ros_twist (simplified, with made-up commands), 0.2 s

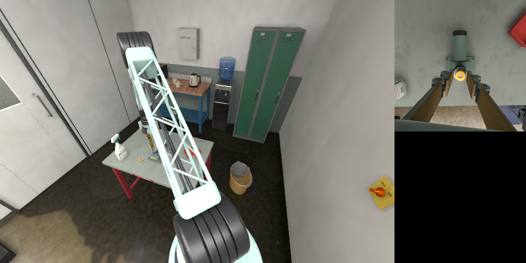R 652 -562 142, 0 0 -100, -99 14 0, 39. Camera 11 130 981, 28 -73 -62, -93 -36 0

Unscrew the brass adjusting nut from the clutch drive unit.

twist: {linear: {x: 0.000, y: 0.000, z: 0.000}, angular: {x: 0.00, y: 0.00, z: -1.52}}
gripper: {position: 0.039}
